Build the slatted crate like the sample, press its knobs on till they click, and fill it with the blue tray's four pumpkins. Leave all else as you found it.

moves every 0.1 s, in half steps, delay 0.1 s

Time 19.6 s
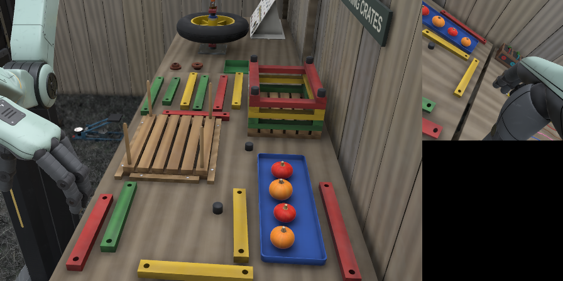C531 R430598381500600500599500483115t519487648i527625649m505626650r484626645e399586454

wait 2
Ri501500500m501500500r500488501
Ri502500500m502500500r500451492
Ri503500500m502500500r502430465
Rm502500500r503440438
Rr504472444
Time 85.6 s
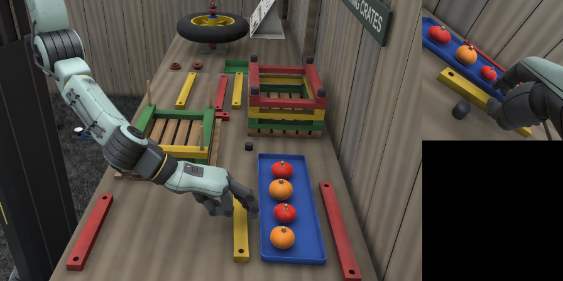C531 R503650423531595499595469496035t526570638i527624649m506625650r486548579e408578485

R500538500
R500530500
R500518500
hold
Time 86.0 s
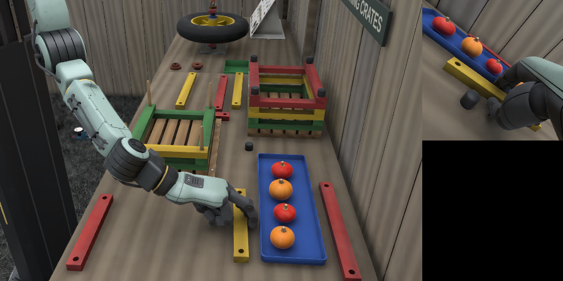C531 R503656423531595499595469496034t526572637i527625649m506625650r486548579e409577483

R498506502498500502500t499499500
Rt499499499i501496501
Rt499499499i501493502
Rt499498498i501493502
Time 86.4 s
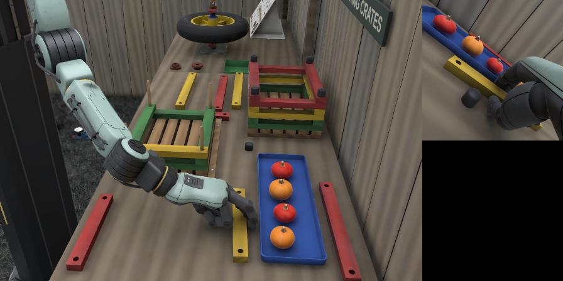C531 R503656423531595498595469496032t526573635i528623650m506625650r486548579e409577483

R500502500t503515488i500493501m500496500
Rt505524481i500496500
Rt505522483
Rt504514488i499491502
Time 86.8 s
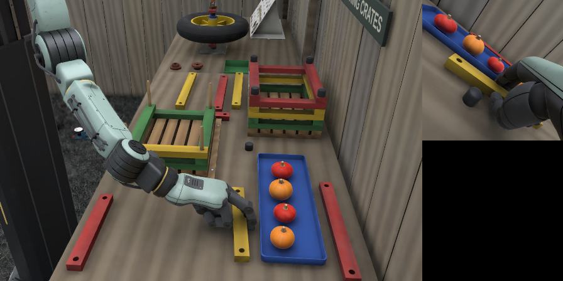C531 R503657423530595498595469496024t528582628i529628647m506624650r486548579e409577483

Rt503510491i499487504m499496501
Rm499493501
Rt501509491m499491501
Rm499490500
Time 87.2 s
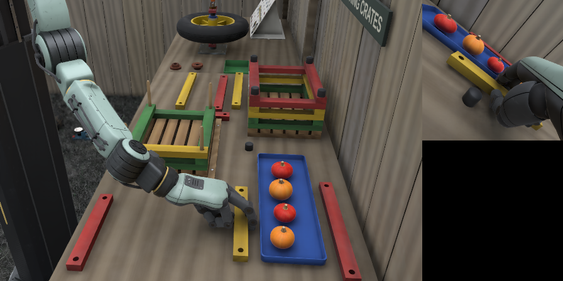C531 R503657423530595498595470496024t529582629i528628648m505622650r486548579e409577483

hold
hold
R499486508500494500500m502501500
R497470518500490500500m503502500
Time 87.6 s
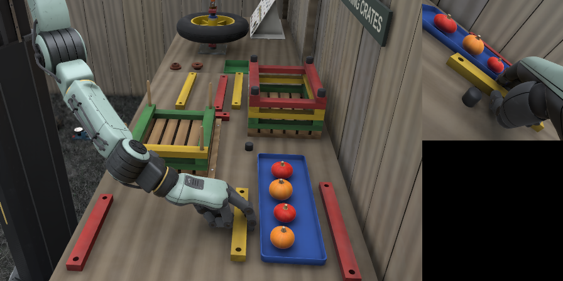C531 R503656423530595499595470498024t528581629i527627648m504621650r486548579e409577484

R496458530500484500500m504502500
R494450542500480500500m504500500
R493444551502476500500m502497500
R494440558502472500500m498495501
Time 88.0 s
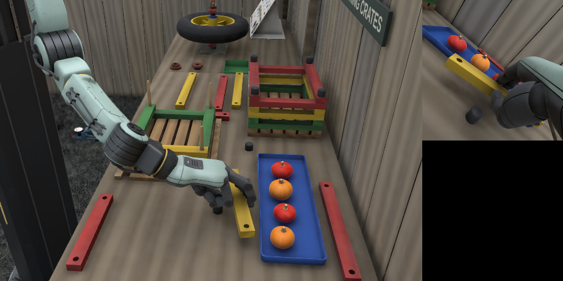C531 R501645432530595503595470512025t527582629i529627648m509624650r486548579e406579488

R493436566502468500500
R492434574502466498500
R489436581502464498500
R488436585502462500500m498498499
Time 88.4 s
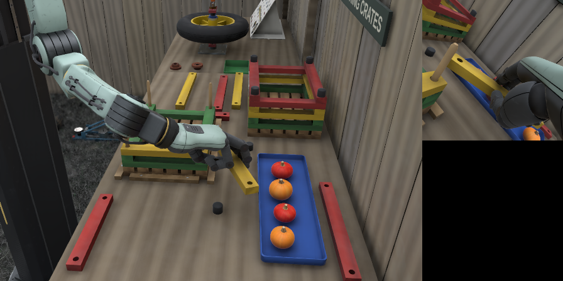C531 R499631448529595510589469535024t527582629i528627648m506623650r486548579e403580493

R486440587502462500500m497497499
R481446590502462500500m497495499
R479454594502462500500m498494500
R476462598502460500500m499493501
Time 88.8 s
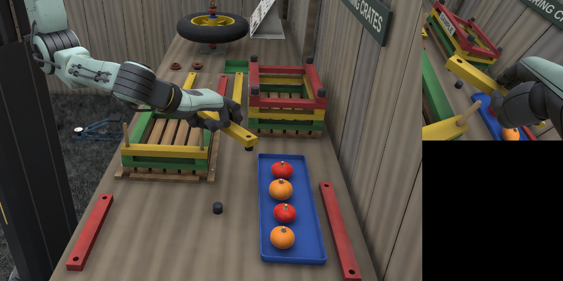C531 R496620466525595516578470555024t527582629i528627648m504622649r486548579e402581497

R472470599504460501500m501493502
R468476600504462501500
R466484600502462500500
R466488598502460500500
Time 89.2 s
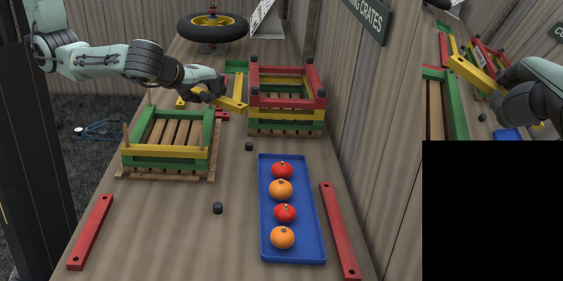C531 R488614490518595523556470577024t528581629i528627648m504621650r486548579e399582503

R466494596504462501500
R467498592504464501500
R468502586502464500500
R468502582502466500500
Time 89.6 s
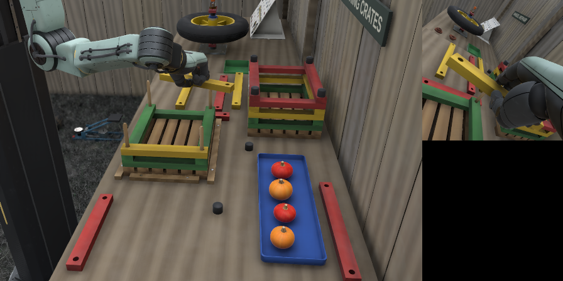C531 R481613511511596528532470590024t528581629i528627648m504621650r486548579e396583507

R469504574502470500500
R472506567502474500500
R476506557504478501500
R481506546504482501500
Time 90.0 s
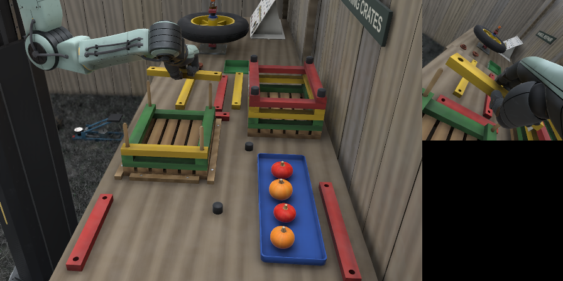C531 R475614524506596529516471594024t528581629i528627648m504621650r486548579e394583509

R487504533502488500500
R491502521502492500500
hold
hold
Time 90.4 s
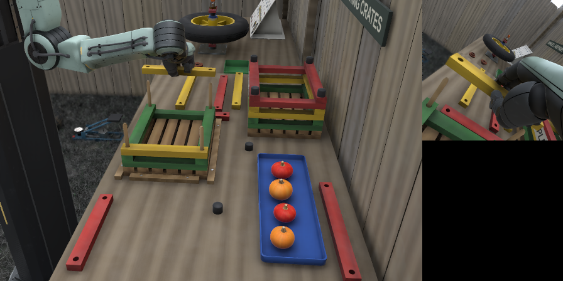C531 R472615531503595530508470595024t528581629i528627648m504621650r486548579e393583509

R500500500
hold
R500502498
R501512490500498500500
R503520482500496498500
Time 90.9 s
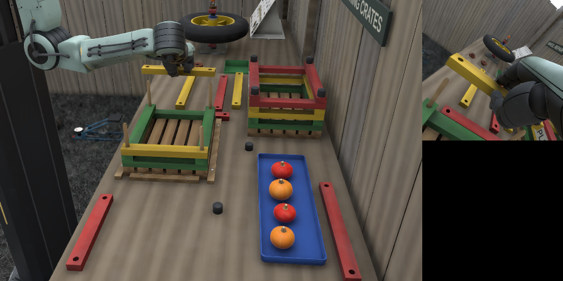C531 R472615530503595531508469595024t528581629i528627648m504621650r486548579e393583509

R502518484
R502512488500498500500
R501510494
R500510500
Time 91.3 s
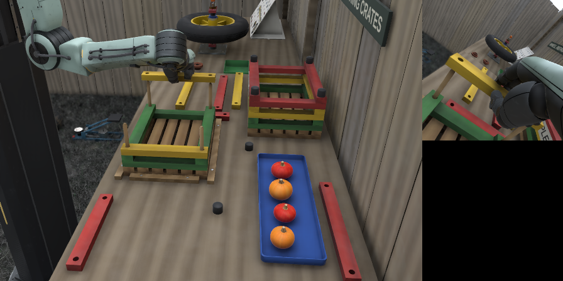C531 R473619527502595531505469595024t528581629i528627648m504621650r486548579e394583509

R500512502
R500516500
R500522498
R500528500
